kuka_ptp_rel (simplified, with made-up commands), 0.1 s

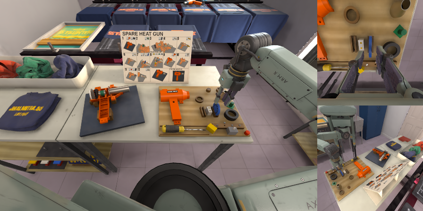R joints 68 101 -79 105 -76 98 19, 688 -113 114, 0 0 -100, 35 -94 0, 30. Torso joints 610. Base. Head 20 50. Camera 228 26 535, 60 22 -77, 34 -94 0

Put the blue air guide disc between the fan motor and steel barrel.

PTP_REL {A1 -0.06, A2 -0.27, A3 -0.36, A4 0.09, A5 -0.36, A6 -0.29, A7 0.03}
